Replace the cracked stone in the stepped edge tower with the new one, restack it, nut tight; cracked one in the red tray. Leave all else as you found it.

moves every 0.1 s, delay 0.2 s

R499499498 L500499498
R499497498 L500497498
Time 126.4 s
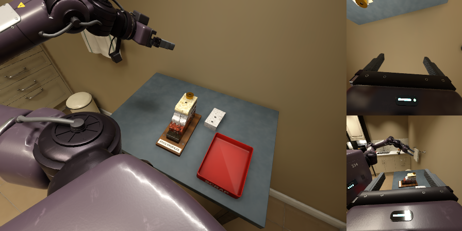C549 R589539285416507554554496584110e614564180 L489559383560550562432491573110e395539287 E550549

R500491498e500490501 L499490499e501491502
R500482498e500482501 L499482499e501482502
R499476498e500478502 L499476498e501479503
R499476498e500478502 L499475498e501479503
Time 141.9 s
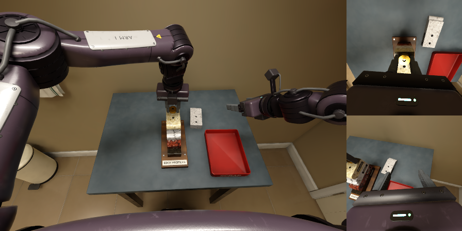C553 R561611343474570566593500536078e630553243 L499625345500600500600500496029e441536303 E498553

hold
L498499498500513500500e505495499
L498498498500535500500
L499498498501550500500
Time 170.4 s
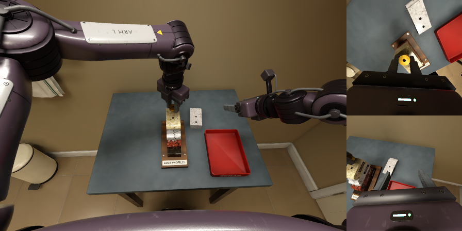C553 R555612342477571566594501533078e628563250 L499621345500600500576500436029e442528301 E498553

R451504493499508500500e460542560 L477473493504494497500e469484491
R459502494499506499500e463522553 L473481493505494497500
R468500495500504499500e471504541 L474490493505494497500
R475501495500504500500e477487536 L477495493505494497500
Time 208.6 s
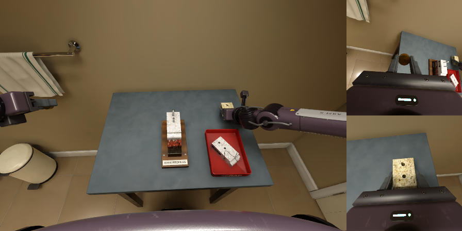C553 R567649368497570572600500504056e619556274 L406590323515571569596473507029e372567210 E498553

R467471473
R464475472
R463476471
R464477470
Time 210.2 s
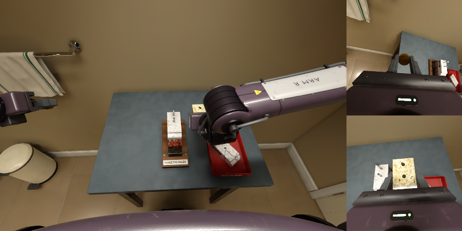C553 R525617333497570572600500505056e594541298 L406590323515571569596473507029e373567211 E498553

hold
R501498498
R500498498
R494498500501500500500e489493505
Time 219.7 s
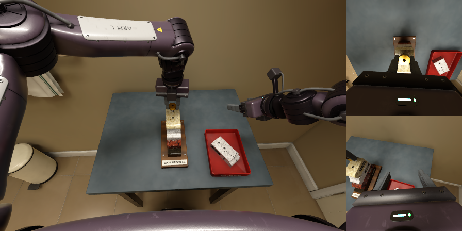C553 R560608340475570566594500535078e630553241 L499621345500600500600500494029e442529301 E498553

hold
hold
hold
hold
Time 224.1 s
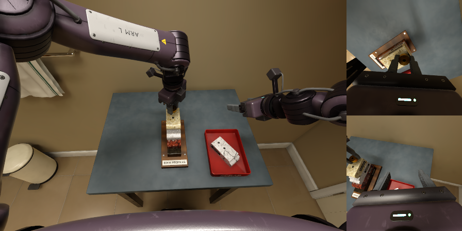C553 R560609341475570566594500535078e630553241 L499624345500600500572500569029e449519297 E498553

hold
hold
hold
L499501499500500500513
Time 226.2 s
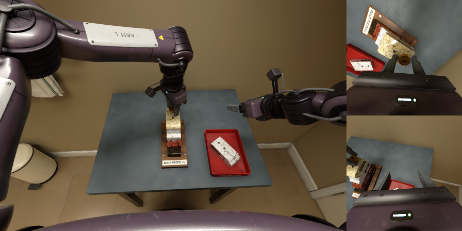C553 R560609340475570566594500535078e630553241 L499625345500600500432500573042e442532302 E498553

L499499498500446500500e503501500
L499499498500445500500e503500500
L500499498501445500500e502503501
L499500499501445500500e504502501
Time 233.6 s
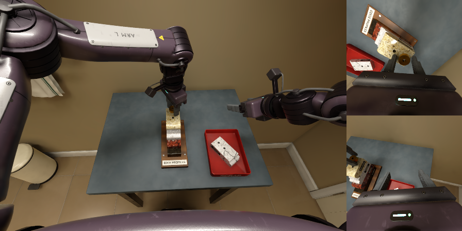C553 R560609340475570566594500535078e630553241 L499625345500600500431500573042e442532302 E498553

L500500498500446500500e502502500
L500500499500445500500e504501500
L499499499500445500500e503500500
L499499498500445500500e502500500
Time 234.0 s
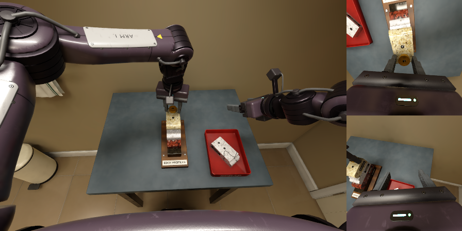C553 R560609340475570566594500535078e630553241 L499625345500600500400500497042e442533302 E498553

L499499498501445500500e502501500
L498499499501445500500e502503501
L498499499500445500500e503501500
L499500499500445499500e502500500
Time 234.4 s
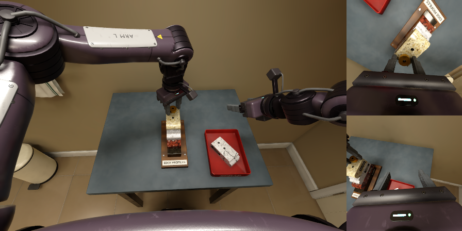C553 R560609340475571566594500535078e630553241 L499625345500600501436500423042e441533302 E498553

L499500498500445500500e503503501
L499499498500445500500e505502501
L499499499500445500500e504500500
L499499499500445499500e501501500
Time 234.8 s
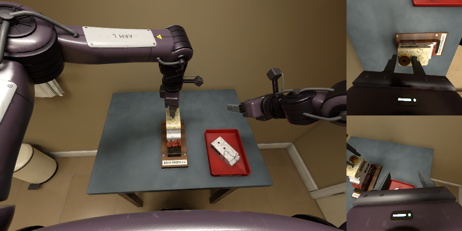C553 R560609340475570566594500535078e630553241 L499625345500600500525500403042e442533302 E498553

L499499498500445499500e502501500
L499499498500445500500
L499499499500457500500e502507502
L498500499500480500500
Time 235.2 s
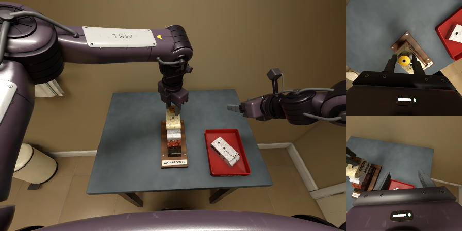C553 R560608340475570566594500535078e630553241 L499624345500600500589500455042e441534302 E498553

hold
hold
hold
L499499498500500500460
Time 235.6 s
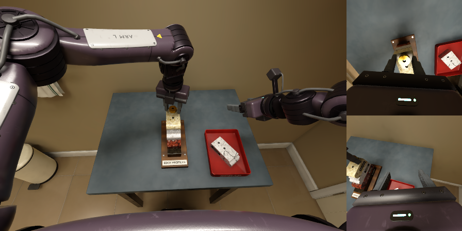C553 R560609340475570566594500535078e630553241 L499625345500600500596500471042e441534302 E498553

L499499499500500500460
L499499499500500499460
L499500498500500499462
L499500498500500500500
hold
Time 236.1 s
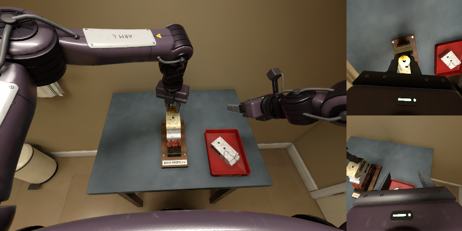C553 R560609340475570566594500535078e630553241 L499625345500600500596500471029e441534302 E498553

L499500498500513500500
L499500498500535500500
L499500498500550500500
L499500498500554500500e509486496
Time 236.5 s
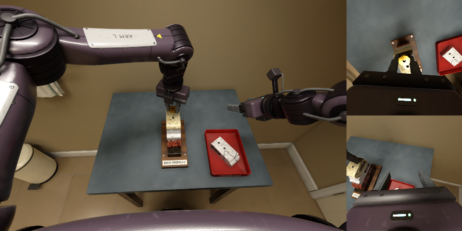C553 R560609340475570566594500535078e630553241 L499625345500600500580500440029e441533302 E498553

L499500498500555500500
L499500498500555500500
L499500498500555500500e511487495
L499500499500555500500
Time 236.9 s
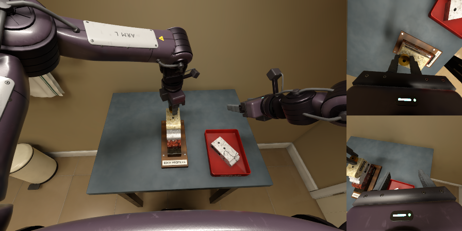C553 R560609340475570566594500535078e630553241 L499625345500600500519500402029e444527300 E498553

L499500499500555500500
L499500499501555500500
L499500499500555500500e505499499
L499500499500555500500e501505502
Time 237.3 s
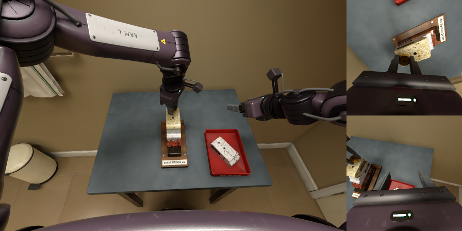C553 R560609341475570566594500535078e630553241 L499625345500600500439500421029e448521298 E498553

L499500499501555500500e502503501
L499500499501555500500e504500500
L499500499500555500500e503500500
L499500499500555500500e502502501
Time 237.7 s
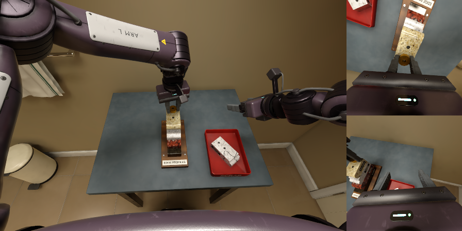C553 R560609341475570566594500535078e630553241 L499625345500600500400500494029e448521298 E498553

L499500499500555500500e501503501
L499500499500555500500e501503501
L499500499500555500500e502503501
L499500499500555500500e503501500
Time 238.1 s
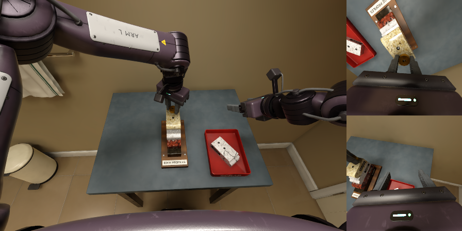C553 R560609341475570566594500535078e630553241 L499625345500600500429500570029e448521298 E498553

L499500499500555500500e503501500
L499500499500555500500e502502500
L500500499500555500500e502503501
L500500499500555500500e502503501
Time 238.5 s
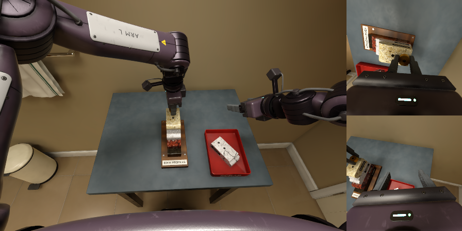C553 R560609341475570566594500535078e630553241 L499625345500600500516500599029e448520298 E498553

L500500498500555500500
L500500498500555500500
L499500498500543500500
L499500498500520500500
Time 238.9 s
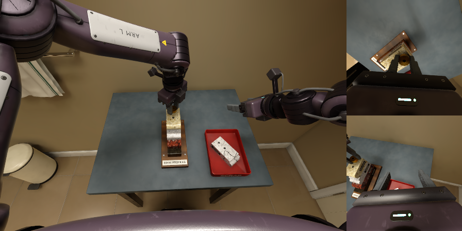C553 R560609340475571566594500535078e630553241 L499625345500600500578500562029e450518296 E498553

L499500498500505500500
hold
hold
L499500498500500500513
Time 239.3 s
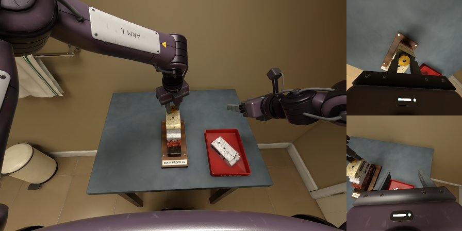C553 R560609340475570566594500535078e630553241 L499625345500600500588500547029e451517295 E498553

hold
hold
hold
hold
hold
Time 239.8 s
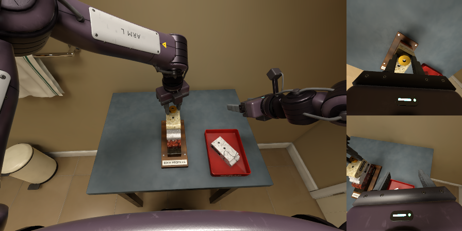C553 R560609340475570566594500535078e630553241 L499625345500600500588500547042e451517295 E498553

L499499500500487500500
L499499499500464500500
L499499499500450500500
L498499499501446500500
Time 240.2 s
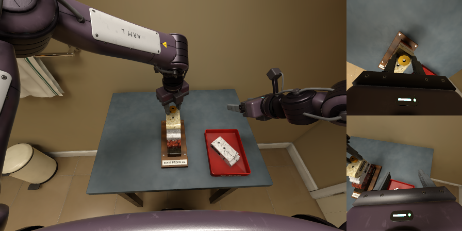C553 R560609341475570566594500535078e630553241 L499625345500600500566500575042e449519297 E498553

L498499499501445500500
L499499499500445499500
L499500498500445499500
L499500498500445500500
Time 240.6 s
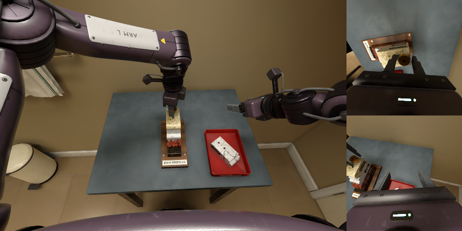C553 R560609340475570566594500535078e630553241 L499625345500600500498500600042e445525300 E498553

L499499499500445500500
L499499499500445500500
L499500498500446500500e500510503
L499500499500446500500e503504501
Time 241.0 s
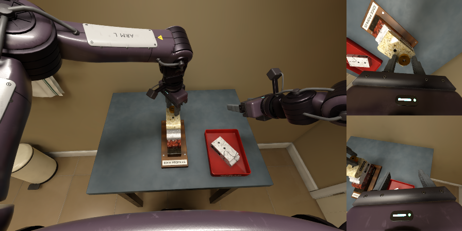C553 R560609340475570566594500535078e630553241 L499625345500600500424500565042e442532302 E498553

L499499499500445500500e504503501
L499499498500445500500e503501500
L499499498500445500500e503501500
L499499499500445500500e503501500
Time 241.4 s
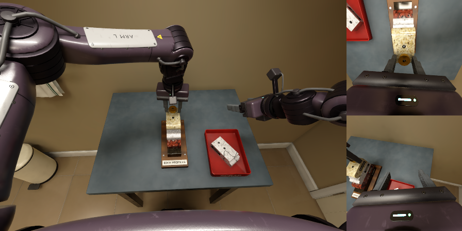C553 R560609340475570566594500535078e630553241 L499625345500600500403500476042e442533302 E498553

L499499499500445500500e503499500
L499500498500445500500e502503501
L499500498500445500500e502501500
L499499499500445500500e503498499
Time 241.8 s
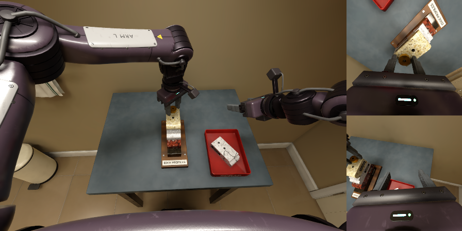C553 R560609340475570566594500535078e630553241 L499625345500600500453500411042e442533302 E498553

L499498499500445500500e502501500
L499500498500445500500e502504501
L498500499500445500500e503503501
L498499499500445500500e503500500
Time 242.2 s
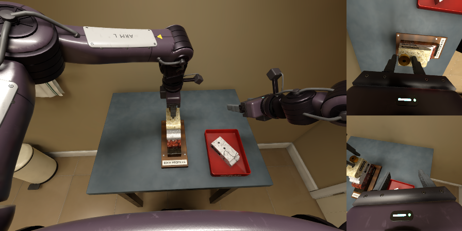C553 R560609340475570566594500535078e630553241 L499625345500600500525500403042e442533302 E498553

L499499498500445500500e504500500
L500499498500445500500
L499499499500458500500e500509502
L498500499500480500500
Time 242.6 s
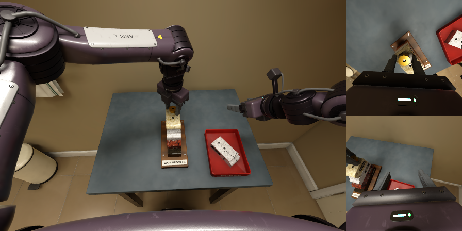C553 R560609340475570566594500535078e630553241 L499625345500600500589500455042e442534302 E498553

hold
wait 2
L499499498500500500460
L499499499500500500460
L499499499500500499460
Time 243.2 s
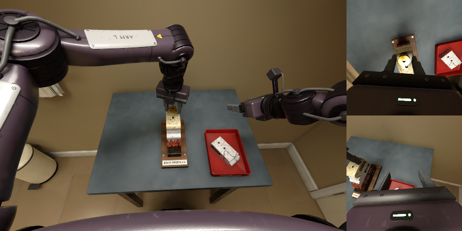C553 R560609340475570566594500535078e630553241 L499625345500600500596500471042e441535303 E498553

hold
L498500498501500500460
hold
L499500498500500500500
hold
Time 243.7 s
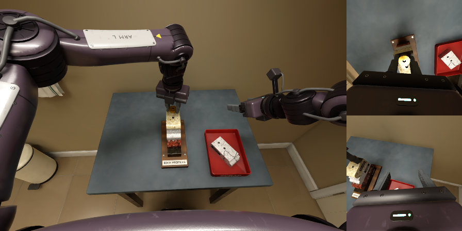C553 R560609340475570566594500535078e630553241 L499625345500600500596500471029e441535303 E498553

L499500498500513500500
L499500498500535500500e507491498
L499500498500550500500
L499500498500554500500
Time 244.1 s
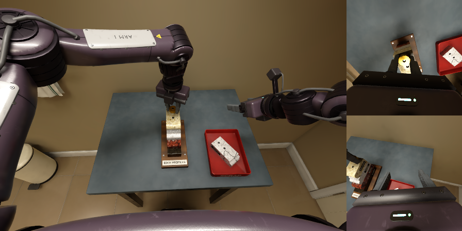C553 R560609340475570566594500535078e630553241 L499625345500600500586500448029e442533302 E498553

L499500498500555500500e510487496
L499500498500555500500
L499500498500555500500
L499500499500555500500e511486494
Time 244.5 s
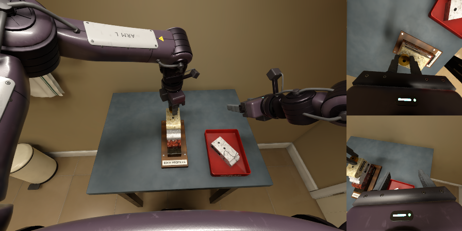C553 R560609340475570566594500535078e630553241 L499625345500600500519500402029e444527300 E498553

L499500499501555500500
L499500499501555500500e508492496
L499500499501555500500e504500500
L499500499501555500500e502503501
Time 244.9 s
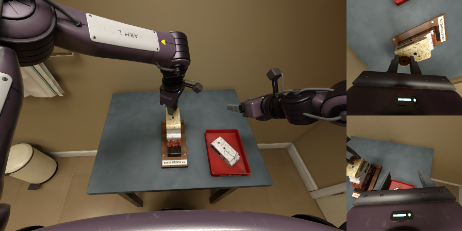C553 R560609341475570566594500535078e630553241 L499625345500600500439500421029e448521298 E498553

L499500499501555500500e503501500
L499500499501555500500e503501500
L499500499501555500500e502502501
L499500499501555500500e501502501
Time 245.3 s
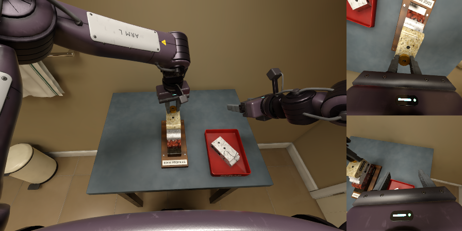C553 R560609341475570566594500535078e630553241 L499625345500600500400500494029e448521298 E498553

L499500499501555500500e501504502
L499500499500555500500e502503501
L499500499500555500500e503501500
L499500499500555500500e503501500
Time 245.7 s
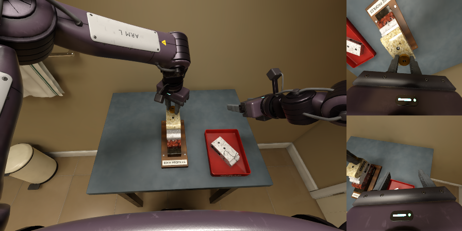C553 R560609340475570566594500535078e630553241 L499625345500600500429500570029e448521298 E498553

L499500499500555500500e502502501
L499500499500555500500e501502501
L499500499500555500500e501503501
L500500499500555500500e503501500
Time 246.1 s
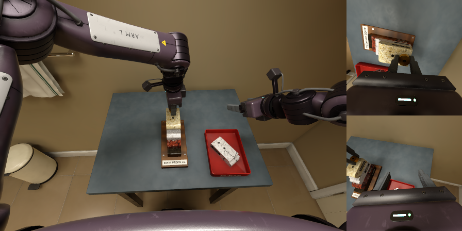C553 R560609341475570566594500535078e630553241 L499625345500600500516500599029e448521298 E498553

L500500498500555500500e505499499
L500500498500555500500
L499500498500543500500
L499500498500521500500
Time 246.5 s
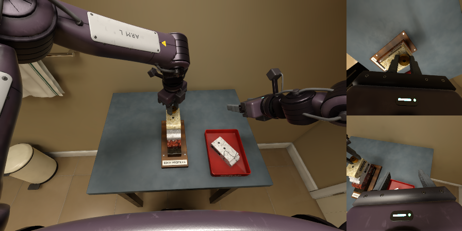C553 R560609340475571566594500535078e630553241 L499625345500600500578500563029e449519297 E498553

hold
hold
L499500498500499500513
hold
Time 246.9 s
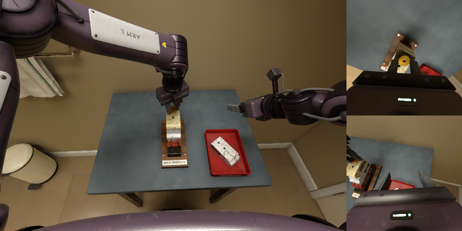C553 R560609340475570566594500535078e630553241 L499625345500600500588500547029e450518296 E498553

hold
L499499499500500500500
L499499499500496500500
L499499499500476500500
L499499499500454500500
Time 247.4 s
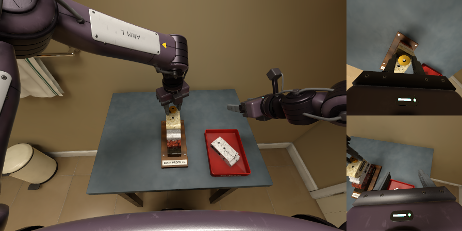C553 R560609340475570566594500535078e630553241 L499625345500600500587500549042e450518296 E498553

L498499500500445500500
L498499499500443500500
L499499499501443500500
L499500498501444500500
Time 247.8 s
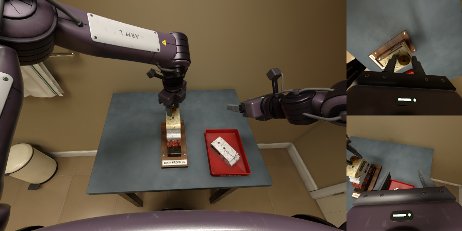C553 R560609340475570566594500535078e630553241 L499625345500600500538500593042e446524299 E498553

L499500498500444500500
L499499499500443499500
L499499499500443500500
L498500499500443500500e501508502
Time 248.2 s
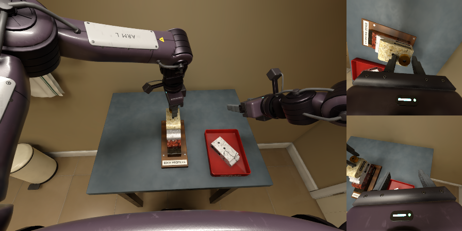C553 R560609340475570566594500535078e630553241 L499625345500600500453500589042e442531302 E498553

L499500499500444500500
L499499498500444500500e503503501
L499499498500443500500e504499500
L499499498501443500500e503499500
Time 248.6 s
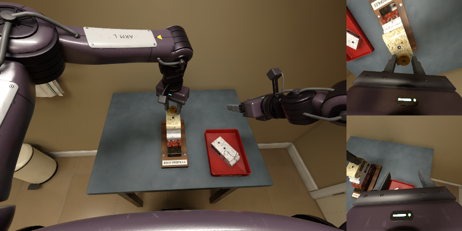C553 R560609340475570566594500535078e630553241 L499625345500600500402500521042e441534302 E498553

L499499498500443500500e503501500
L499499499500443500500e504500500
L499499499500444500500e504503501
L499500499500448500500e503501500
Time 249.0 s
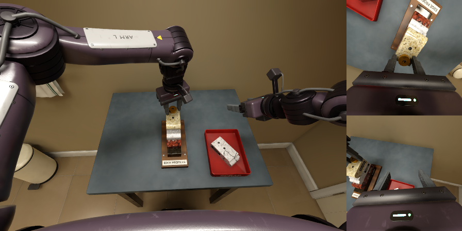C553 R560609340475570566594500535078e630553241 L499625345500600500421500438042e442533302 E498553

L498500499500467500500
hold
L499499498
hold
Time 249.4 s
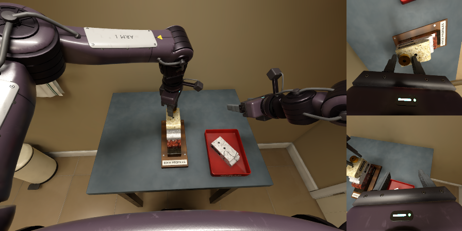C553 R560609340475570566594500535078e630553241 L499625345500600500471500404042e442533302 E498553

L499499498500500500460
L499499499500500500460
L499500499500500500460
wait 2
L499499498
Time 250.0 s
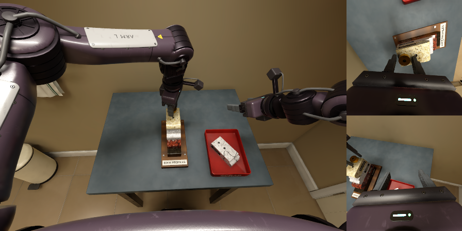C553 R560609340475570566594500535078e630553241 L499625345500600500471500404042e442533302 E498553

hold
L499499499501500499471
L499499499501504499500
L499499499500524500500
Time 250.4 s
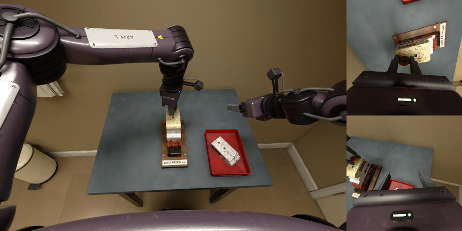C553 R560609340475570566594500535078e630553241 L499625345500600500471500404029e441533302 E498553

L499499499500545500500e508488497
L499499499500553500500
L499499499500555500500
L499499499500556500500
